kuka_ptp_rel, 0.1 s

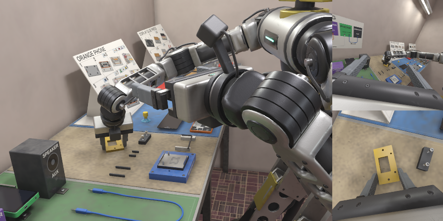R joints 69 11 -85 64 -133 99 126, 544 -136 18, 16 -46 -87, -95 -31 -1, 55. L joints -10 41 50 128 -58 75 -33, 334 289 332, 55 -83 -7, -83 -56 5, 110. Torso joints 397. Base. Camera 316 776 466, 6 -94 -35, -100 -4 -5

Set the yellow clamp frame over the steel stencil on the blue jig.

R: PTP_REL {A1 1.07, A2 0.98, A3 0.34, A4 2.63, A5 0.53, A6 1.27, A7 -0.71}
R: GRIP(45.4)
